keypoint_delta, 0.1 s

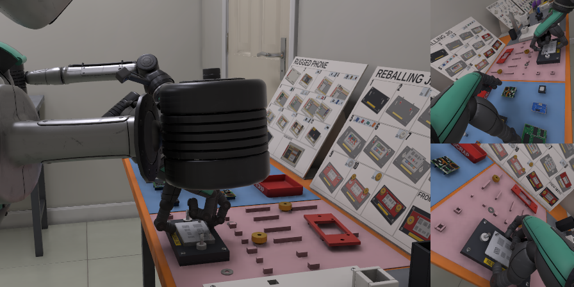R -36 318 787, -1 100 0, 97 1 26, 34, tips 15 12 110, 16 78 108, 6 44 67, -10 41 60, -22 40 55. L -66 245 1072, 7 96 -29, -79 23 57, 96, tips 15 12 123, 21 -106 124, 4 -106 125, -13 -107 122, -28 -104 102. Base. Camera 335, 0 21 98, 100 0 0

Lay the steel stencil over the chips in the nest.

R507482501498501500507500501t500499501i500500501m500500502r500500502l500500501 L500500500 B500500500
